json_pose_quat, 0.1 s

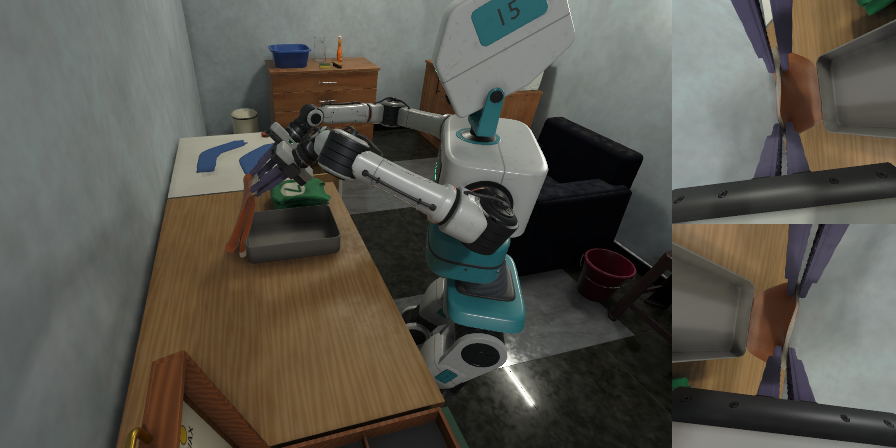R 696 -91 1024, 58 52 -63, 57 30 77, 10. L 649 7 1028, 76 18 -63, -57 -29 -77, 8. Base. Camera 201 884 1592, 18 -79 -58, -97 -24 2
{"right": {"position": [0.696, -0.091, 1.024], "rotation": [0.143, 0.432, 0.793, 0.404], "gripper": 0.010}, "left": {"position": [0.649, 0.007, 1.028], "rotation": [0.316, -0.749, 0.503, -0.295], "gripper": 0.008}, "base": [0.000, 0.000, 0.000]}

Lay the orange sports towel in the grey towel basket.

{"right": {"position": [0.674, -0.103, 1.013], "rotation": [0.136, 0.436, 0.798, 0.392], "gripper": 0.006}, "left": {"position": [0.626, -0.005, 1.015], "rotation": [0.306, -0.754, 0.506, -0.287], "gripper": 0.005}}
